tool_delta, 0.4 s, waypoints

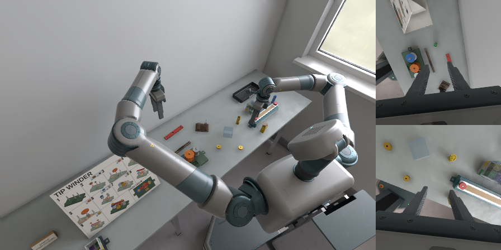R 403 925 806, 0 100 0, 58 0 81, 60. L -159 750 698, 0 100 -1, -54 1 84, 50. Base. Camera 1077, -1 77 63, 100 1 0

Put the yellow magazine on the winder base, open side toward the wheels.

R435572527499500516500 L499500500500500500500
